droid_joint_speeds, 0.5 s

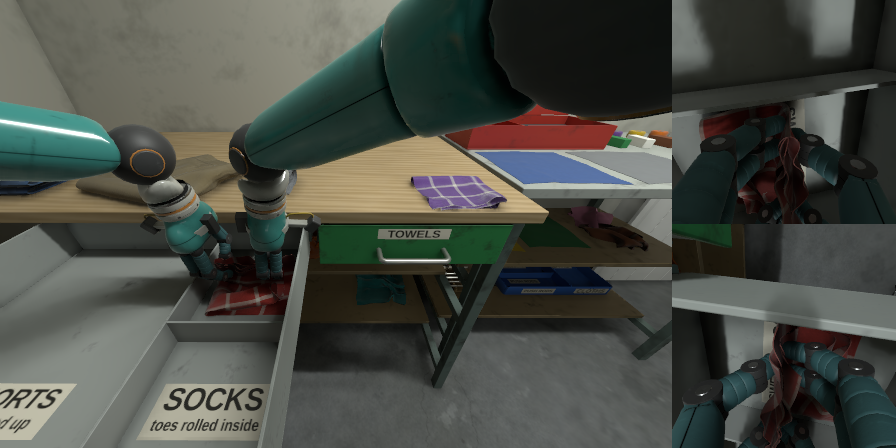R joints 87 -4 -97 30 93 -54 -134, 536 122 737, 17 12 -98, -97 -14 -19, 0, tips 0 -11 143, 12 6 145, -12 6 145. L joints 63 49 -72 79 71 -58 -143, 536 215 735, 18 -11 -98, 97 -14 20, 0, tips 0 10 146, 12 -7 148, -12 -7 147. Torso joints 480. Base. Head 0 33. Camera 197 0 1055, 84 0 -54, 0 -100 0

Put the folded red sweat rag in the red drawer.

[-0.09, -0.23, 0.05, -0.49, 0.01, 0.06, -0.28, 1.00, 0.000, 0.000, 0.000, 0.000, 0.000, 0.000, 0.000, 0.000, 0.000, -0.03, -0.06, -0.01, -0.11, -0.07, 0.11, -0.03, 1.00, 0.000, 0.000, 0.000, 0.000, 0.000, 0.000, 0.000, 0.000, 0.000, 0.000, 0.000, 0.000, 0.000, 0.00, 0.00]
